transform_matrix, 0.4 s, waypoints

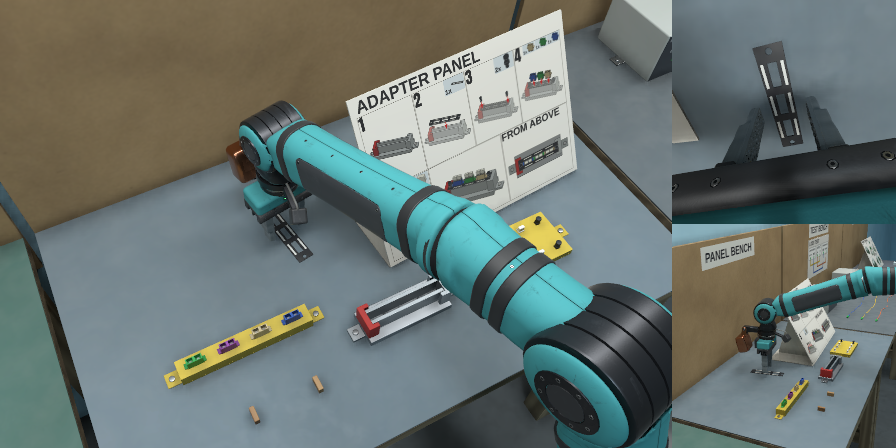R 769 251 29, 0 1 -100, -28 96 1, 47. Camera 124 390 965, 54 -20 -82, -34 -94 0
matrix: -0.960 -0.280 0.002 0.769 -0.280 0.960 0.007 0.251 -0.004 0.006 -1.000 0.029; gripper: 0.047

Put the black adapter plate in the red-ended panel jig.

matrix: -0.960 -0.280 -0.003 0.770 -0.280 0.960 -0.002 0.250 0.004 -0.001 -1.000 0.011
